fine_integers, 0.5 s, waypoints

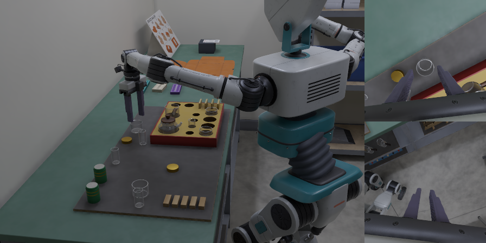R 405 -377 183, 0 0 -100, 25 -97 0, 24. L 575 396 81, -1 0 -100, 41 -91 0, 66. Base. Camera -924 1153 802, 76 -50 -41, -56 -82 -3
40503,-37722,18286,31130,3979,28,2351,57485,39631,8101,-30729,-6509,202,6615,0,0,0

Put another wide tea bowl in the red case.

40485,-37725,18286,31140,3979,22,2351,57741,39728,4661,-30695,-6573,-76,6615,-30,0,-4
